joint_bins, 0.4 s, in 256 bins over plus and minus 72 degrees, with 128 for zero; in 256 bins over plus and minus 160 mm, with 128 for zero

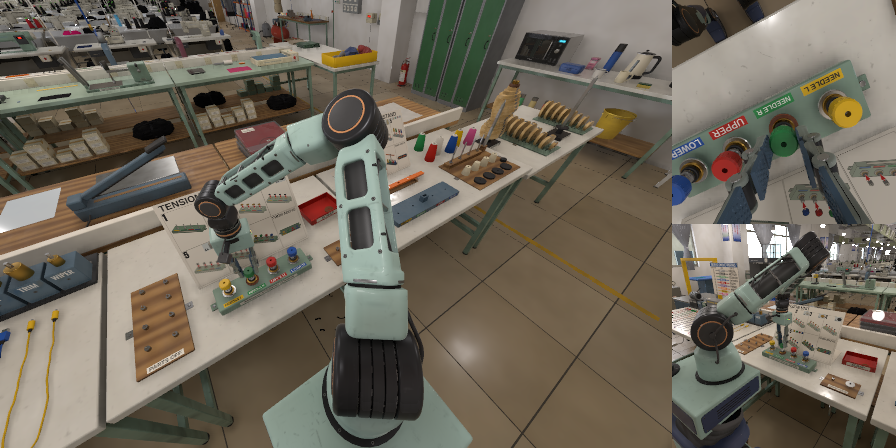R joints 37 56 65 111 -62 58 -111, 486 83 104, 1 0 -100, 20 98 0, 31. Torso joints 389. Base. Camera -12 89 727, 58 -39 -71, -56 -83 0

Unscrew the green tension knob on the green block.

127 126 126 129 130 126 146 85 127 128 128 128
